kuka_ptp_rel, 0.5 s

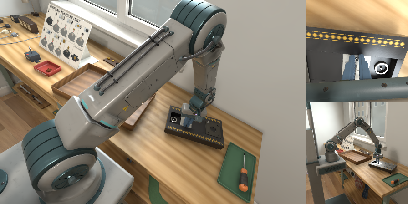R joints 18 48 1 99 -1 33 -48, 569 -158 64, 0 0 -100, -52 85 0, 7. Torso joints 532. Base. Camera 3 -196 662, 66 29 -69, 55 -81 18

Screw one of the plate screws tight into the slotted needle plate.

PTP_REL {A1 -9.55, A2 0.91, A3 -13.19, A4 -0.05, A5 17.66, A6 1.23, A7 43.16}
GRIP(0.3)
